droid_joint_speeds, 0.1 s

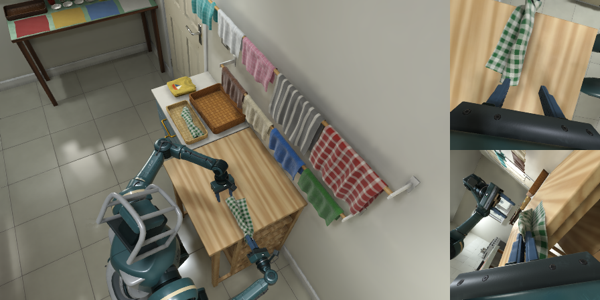R joints 21 16 -12 76 108 -80 -45, 485 -72 23, 5 100 0, 76 -4 -65, 5. L joints 86 46 -84 102 96 -81 -36, 466 151 95, 1 -26 -97, -100 1 -1, 60. Torso joints 299. Base. Camera 76 -468 1510, 30 50 -81, 88 -48 3

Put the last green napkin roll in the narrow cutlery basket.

[0.04, 0.03, -0.06, -0.01, 0.03, 0.04, 0.65, 0.96, 0.00, 0.00, 0.00, 0.00, 0.00, 0.00, 0.00, 0.46, 0.000, 0.000, 0.000, 0.00]
